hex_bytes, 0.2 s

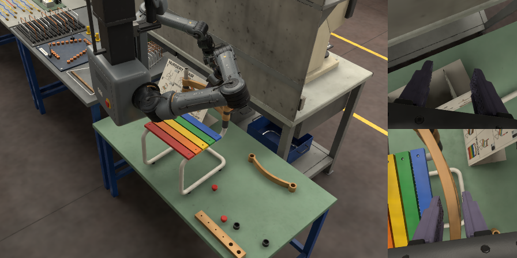R 116 1152 1611, -31 90 30, 71 1 70, 29. L 172 1269 1950, 37 93 4, 14 -1 -99, 55. Base. Camera 1593, 2 66 75, 100 -3 0

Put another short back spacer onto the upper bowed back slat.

8758656CE7F581280C7F68008008008008008006B0800800800
